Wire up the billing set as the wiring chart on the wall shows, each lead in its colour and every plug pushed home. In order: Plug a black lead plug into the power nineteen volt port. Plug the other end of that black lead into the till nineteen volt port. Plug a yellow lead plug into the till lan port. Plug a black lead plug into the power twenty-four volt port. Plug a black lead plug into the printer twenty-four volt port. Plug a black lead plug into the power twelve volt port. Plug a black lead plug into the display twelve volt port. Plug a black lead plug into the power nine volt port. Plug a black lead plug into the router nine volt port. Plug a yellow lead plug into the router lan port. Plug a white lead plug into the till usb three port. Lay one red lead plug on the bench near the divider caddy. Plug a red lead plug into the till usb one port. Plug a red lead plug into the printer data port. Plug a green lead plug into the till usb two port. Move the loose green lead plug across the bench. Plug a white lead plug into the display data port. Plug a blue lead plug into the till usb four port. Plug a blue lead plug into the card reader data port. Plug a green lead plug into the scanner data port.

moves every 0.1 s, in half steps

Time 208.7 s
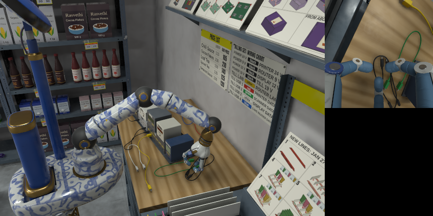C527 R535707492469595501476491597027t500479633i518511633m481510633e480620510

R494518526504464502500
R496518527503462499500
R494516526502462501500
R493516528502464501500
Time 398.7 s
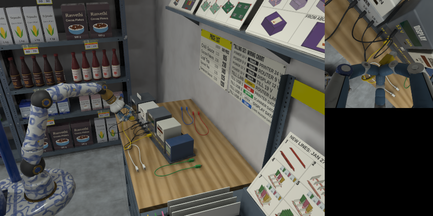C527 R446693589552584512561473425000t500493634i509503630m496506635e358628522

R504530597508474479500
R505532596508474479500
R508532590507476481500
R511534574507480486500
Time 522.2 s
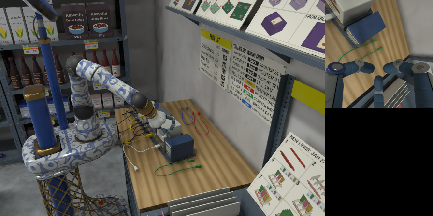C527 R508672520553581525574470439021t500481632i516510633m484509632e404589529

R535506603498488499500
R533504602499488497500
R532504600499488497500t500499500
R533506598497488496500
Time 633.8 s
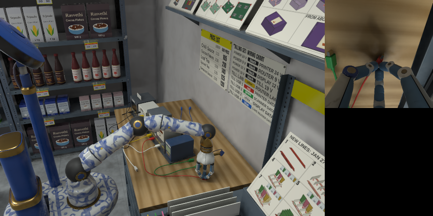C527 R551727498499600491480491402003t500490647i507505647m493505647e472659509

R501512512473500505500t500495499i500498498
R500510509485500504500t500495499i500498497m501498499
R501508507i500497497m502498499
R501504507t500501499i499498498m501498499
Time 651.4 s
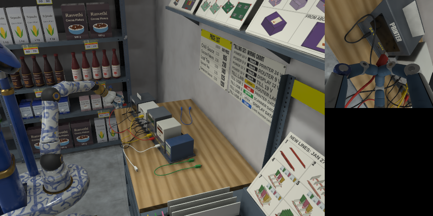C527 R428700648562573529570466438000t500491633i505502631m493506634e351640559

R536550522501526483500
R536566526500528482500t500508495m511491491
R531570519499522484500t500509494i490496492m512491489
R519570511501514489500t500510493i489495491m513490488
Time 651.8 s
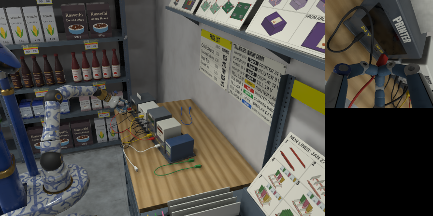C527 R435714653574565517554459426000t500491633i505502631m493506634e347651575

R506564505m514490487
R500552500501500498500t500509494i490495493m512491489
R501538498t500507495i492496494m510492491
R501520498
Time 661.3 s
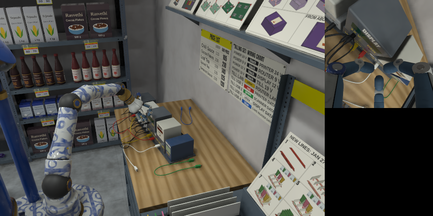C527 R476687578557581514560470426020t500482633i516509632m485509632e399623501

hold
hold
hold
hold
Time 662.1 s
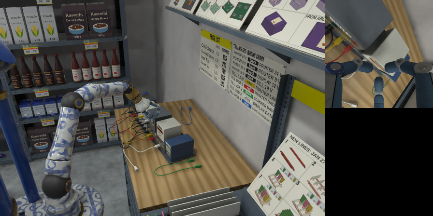C527 R489680567556582514561471426026t500479633i518510632m482511632e404620495

R581486430498500504500
R582494431
R582498431501500503500
R581498430500500504500
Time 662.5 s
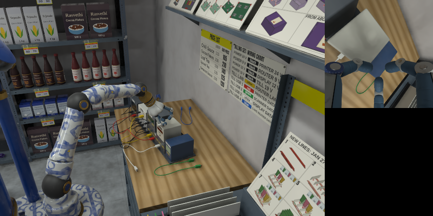C527 R507679552554583513561473426026t500479633i518511632m482511632e412618489

R582498428
R583500429498500504500
R581502430
R580508432501500503500
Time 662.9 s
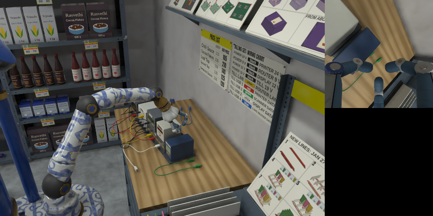C527 R525680536551585512562473426026t500479633i518511632m482511632e423619485

R576524435501500503500
R571544441499500502500
R560566449
R543584461499500502500
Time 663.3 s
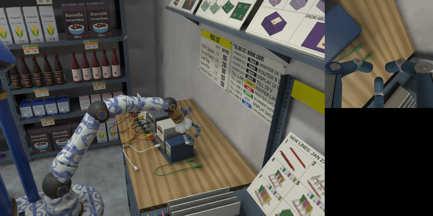C527 R538689525550586512562474426026t500479633i519511632m482511632e434624482

R533594469
R527598476
R523594480
R522586482500500500500
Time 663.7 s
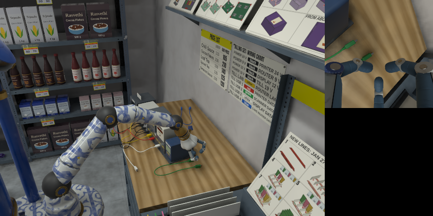C527 R545710519549586512563475426026t500479633i519511632m482511632e442631483

R519568485
R512550488
R504526495
R501508498
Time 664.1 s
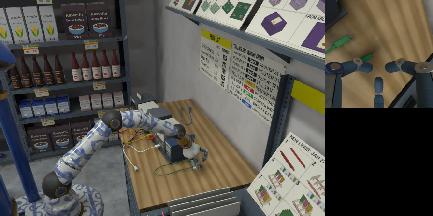C527 R548722517549587512563475426026t500479633i519511632m482511632e447635483

hold
hold
R501508512503504490500
R502516523505508480500
R501518525504508478500
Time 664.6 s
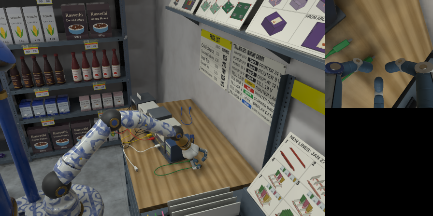C527 R548723518553584512560473425026t500479633i519511632m482511632e445636487

R500514518503508479500
R500512513503506484500
R500508513502504487500
R501504507
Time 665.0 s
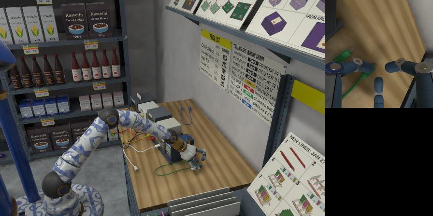C527 R549726522565575511551467421026t500479633i519511632m482510632e441638494

hold
hold
hold
R496512498501500498500
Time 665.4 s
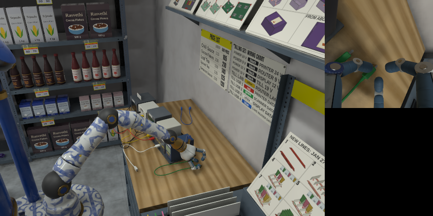C527 R549726523566574511551466421026t500479633i519511632m482510632e440638494

R493522496502500496500
R494522499
R497516501
R500508500
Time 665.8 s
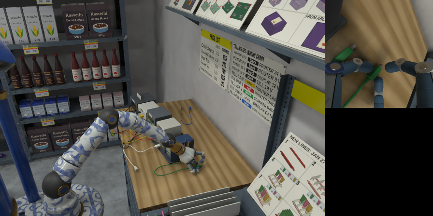C527 R548730522567573511550466421026t500479633i519511632m482510632e440639495

hold
R500500500
hold
Rt500504500i498499500m502499500
R498500499t500506500i496498500m504498500
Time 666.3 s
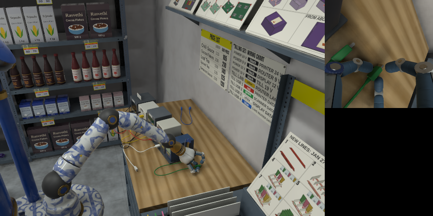C527 R548731522567573511550466421026t500479633i519511632m482510632e441640495

R498502499m504498500
Rt500504500i496497500m504498500
R498502499t500504500i496497500m504498500
R498502499t500504500i496497500m504498500
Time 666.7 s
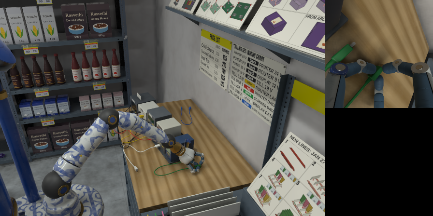C527 R547731522567573511550466421014t500486633i514508633m486508633e440640496

R498502499t500499500i496498500m504497500
Ri495498500m499500500
Rt500501499i499500500m501499499
Rt500504498i497499497m503497497
Rt500505497i495498496m506496496
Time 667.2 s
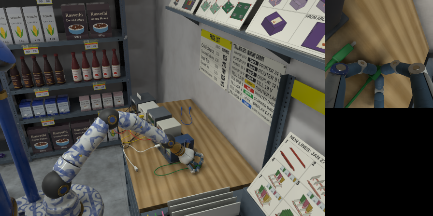C527 R547731522567573511550466421011t500487633i510506632m488508633e440640496

Rt500504498
Rt500505498m506495496
Rt500505497i496497498m507495495
Rt500506496m508494494
R500500500
R498492499
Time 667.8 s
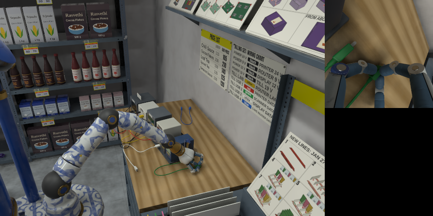C527 R547731522567573511550466421009t500487633i509505630m488509633e440640496

R499480497i498498500m506494495
R497466496t500505496i499500500
R497456496499498502500i500500501
R497446492t500505497m505493495
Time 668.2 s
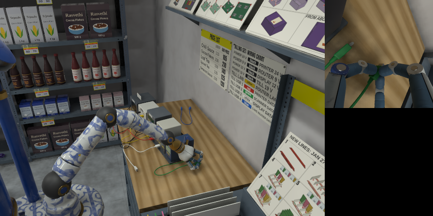C527 R547725522567574512551466421008t500487633i508504631m489509633e438636494

R494438486499498502500
R489430481499494502500
R488422474499492502500i500501501
R485416466501490503500
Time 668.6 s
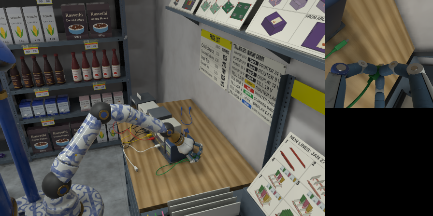C527 R545712519566574513554466423008t500487633i508504631m489509633e434626486

R484412463501488503500
R483410461498488504500
R482408460498486504500
R482408460499486502500
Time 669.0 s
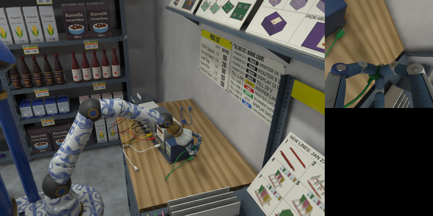C527 R541690510563575519562467429008t500487633i508505632m488509633e429615472

R483408461501486503500
R487408463501488503500t500505496m505492494
R490408462499488502500
R493406463500488500500
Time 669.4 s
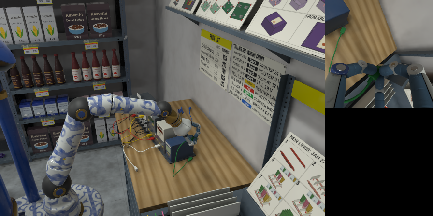C527 R537670501560576525569467435008t500487633i508505632m488508633e423610461

R497406465501490498500
R499406466501492498500
R501408467501492498500
R503406466501492498500
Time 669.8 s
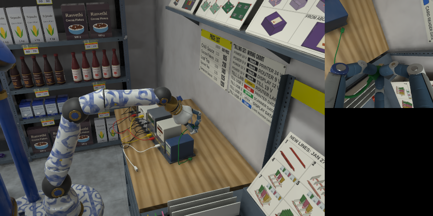C527 R537649494559575530572466440009t500487633i508505632m488508633e420608456

R505406467501492498500
R504408469504492497500
R503414470504492497500
R502448481
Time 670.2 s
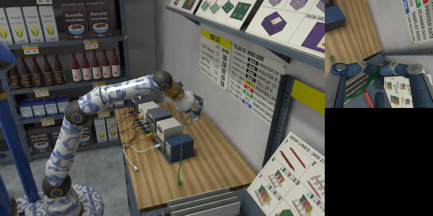C527 R537631488559573534575466443009t500487633i508505632m488508633e425609454

R503484495500498500500
hold
Ri501499500m505493495
hold
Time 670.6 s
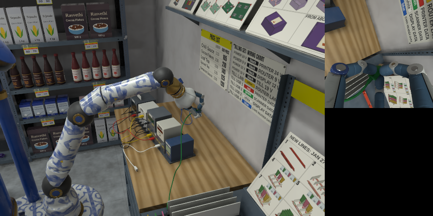C527 R538627486558573535576466444009t500487633i508505632m488508633e426610454

hold
hold
hold
Ri498500499m504493496
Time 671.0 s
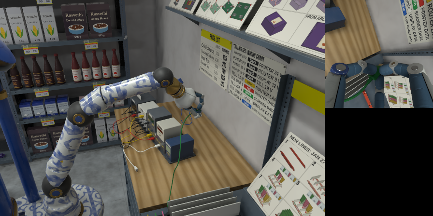C527 R538627486558573535576466444009t500487633i509505632m488508633e426610454

Rt500505497i497499497
Ri498500499
hold
hold
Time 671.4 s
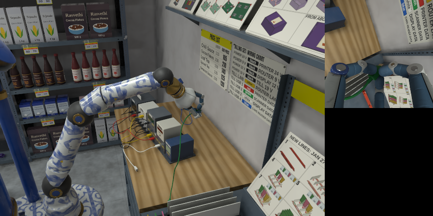C527 R538627486558573535576466444008t500487633i507505631m488508633e426610454

hold
hold
hold
Rt500505496i501500500
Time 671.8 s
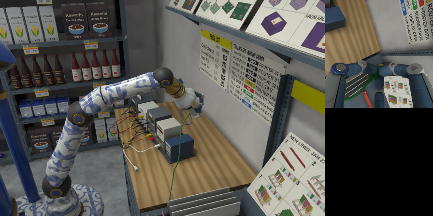C527 R538627486558573535576466444008t500487633i507505631m488508633e426610454

hold
hold
Rt500505497i498499498m505494496
hold
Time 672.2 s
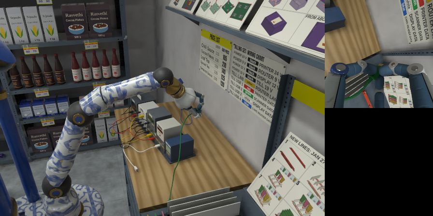C527 R538627486558573535576466444008t500487633i508504630m488508633e426610454

hold
Ri501500501m505493496
hold
hold
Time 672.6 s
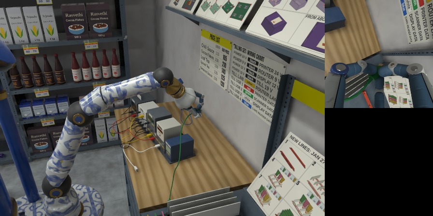C527 R538627486558573535576466444008t500487633i507504630m488508633e426610454

Ri499499499
hold
hold
Ri501501501
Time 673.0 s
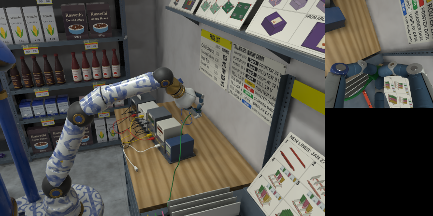C527 R538627486558573535576466444007t500487633i507503629m488508633e426610454

hold
hold
Ri498499499
hold
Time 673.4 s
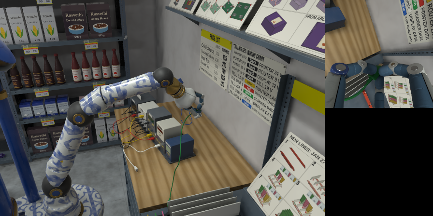C527 R538627486558573535576466444008t500487633i507504630m488508633e426610454

hold
Ri501501501
hold
hold
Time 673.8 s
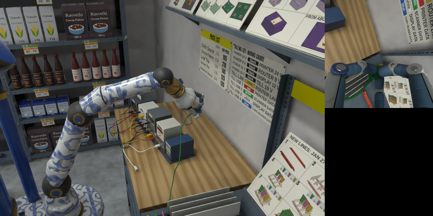C527 R538627486558573535576466444008t500487633i507504630m488508633e426610454

Ri499499499
hold
hold
Ri500501500
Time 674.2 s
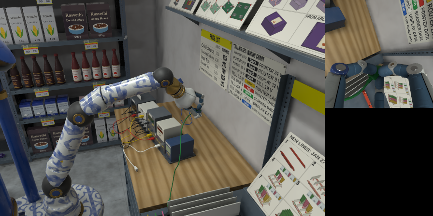C527 R538627486558573535576466444007t500487633i507504630m488508633e426610454

hold
hold
Ri499499499
hold
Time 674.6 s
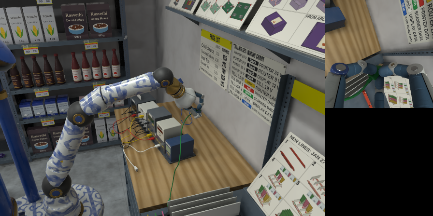C527 R538627486558573535576466444008t500487633i507505630m488508633e426610454

R498498499
R495494493501500498500i501500501m504493496
R491488487502500496500
R485482481503500495500
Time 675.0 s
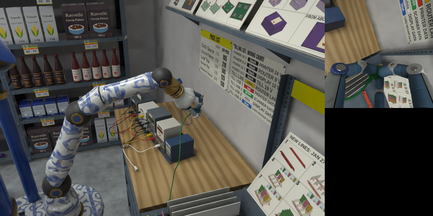C527 R537625485559572536575465444008t500487633i507504630m488508633e424609453

R482480478504500493500
R478474472504500493500i499499499m505494496
R476470468506500492500
R475466470506500492500i500501500
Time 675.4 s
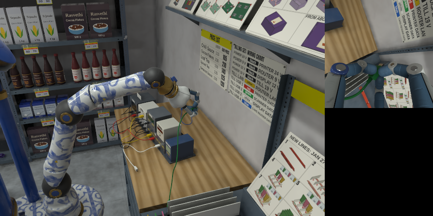C527 R533621480563568537574463443008t500487633i507504630m488508633e416606450

R478462472505500489500
R480460477505500489500
R483456481507500490500i499499499
R486452487507500490500
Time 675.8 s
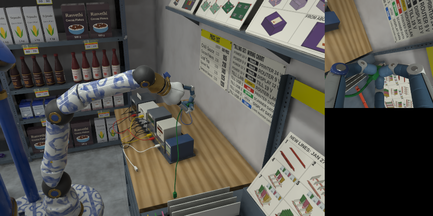C527 R528612474568561540571460441008t500487633i507505630m488508633e409604447

R492452498507500490500
R503462517504502491500i501501501m504493496
R512474535504504493500
R517486546
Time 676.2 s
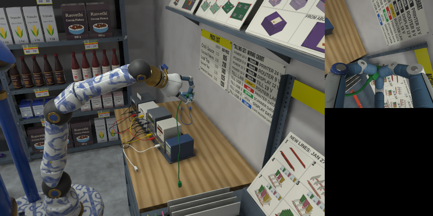C527 R528602477573554542567458438008t500487633i507504630m488508633e409604448

R519494547501504498500i499499499m504494496
R523498549
R524500547500504500500
R522502546500504500500
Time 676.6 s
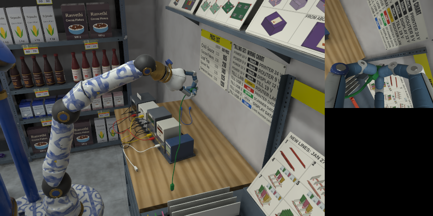C527 R533602488574554540565458437007t500487633i506504629m488508633e415606451

R522504546501504498500i501501501m504493496
R520504541501504498500
R519502534500504500500i499499500m504494496
R516502530500504500500
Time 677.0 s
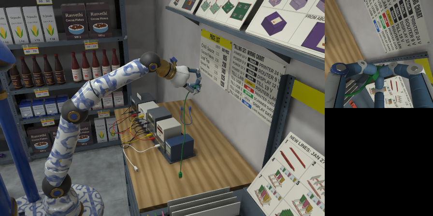C527 R538602497575553538563458435008t500487633i507504630m488508633e421608456

R513504524
R509502518501502498500i501500501m504493496
R507500512
hold
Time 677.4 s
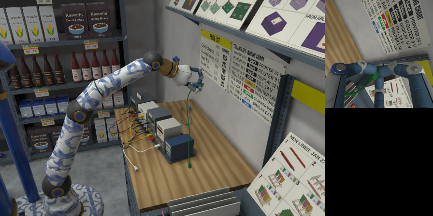C527 R540603501576553537562458434008t500487633i507504630m488508633e424610458

hold
hold
hold
Ri499501500
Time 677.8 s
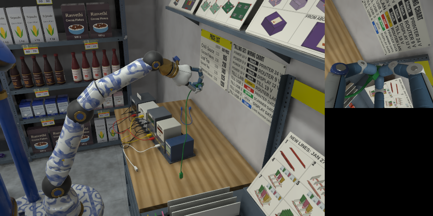C527 R540603501576553537561458434008t500487633i507504631m488508633e424610458

hold
hold
hold
hold
